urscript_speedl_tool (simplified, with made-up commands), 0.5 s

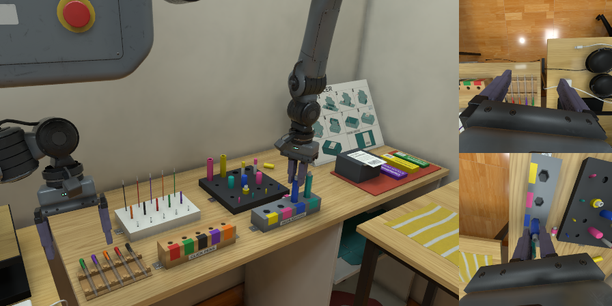R 205 507 969, 0 100 0, -81 0 59, 19. L -275 454 588, 15 97 -19, -93 7 -37, 94. Base. Camera 624, 1 40 92, 100 -2 0

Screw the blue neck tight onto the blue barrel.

right: speedl(in_tool([0.000, 0.000, 0.000, 0.00, 0.00, 0.01]), a=5)
right: rq_move(167)
left: speedl(in_tool([0.000, 0.000, 0.000, 0.00, 0.00, 0.00]), a=5)
left: rq_move(0)
set_base([0.000, 0.000, 0.000])
